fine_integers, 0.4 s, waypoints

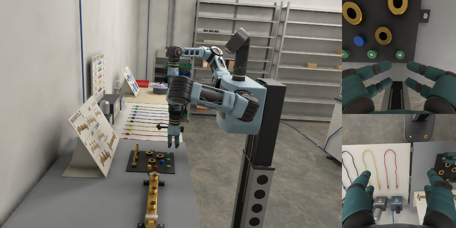R 363 -307 300, 0 0 -100, 0 100 0, 112, tips 19 -66 131, 19 66 131, -19 66 131, -19 -66 131. L 345 -6 52, 0 0 -100, 3 -100 0, 24, tips 19 20 109, 19 -20 109, -19 -20 109, -19 20 109. Base. Camera 396 1271 639, -2 -95 -30, -100 0 7
36290,-30686,29953,-25,-31399,-27,11170,1858,-6586,13115,1857,6571,13121,-1857,6571,13121,-1857,-6570,13121,34489,-608,5209,31412,441,53,2435,1857,2030,10918,1857,-2025,10925,-1857,-2026,10925,-1857,1981,10923,0,0,0

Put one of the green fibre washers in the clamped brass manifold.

36297,-30676,29952,-25,-31398,-39,11170,1858,-6583,13117,1857,6567,13123,-1857,6567,13123,-1857,-6567,13123,34505,-849,1807,31409,443,56,2409,1857,1990,10952,1857,-2050,10939,-1857,-2050,10938,-1857,2051,10937,-5,-5,1
